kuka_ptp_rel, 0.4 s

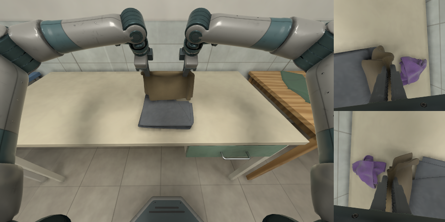R joints 109 28 -92 103 76 -85 -14, 703 -97 1030, 53 0 -85, -85 0 -53, 11. L joints 108 29 -90 103 75 -86 -15, 703 103 1031, 54 1 -84, 84 0 54, 7. Torso joints 582. Base. Head 0 45. Camera 138 0 1310, 70 0 -71, 0 -100 0

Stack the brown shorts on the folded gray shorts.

R: PTP_REL {A1 -1.71, A2 1.77, A3 -1.02, A4 10.35, A5 -4.20, A6 -1.24, A7 8.77}
R: GRIP(6.1)
L: PTP_REL {A1 -1.89, A2 1.85, A3 -1.07, A4 10.27, A5 -4.13, A6 -1.22, A7 8.56}
L: GRIP(5.0)
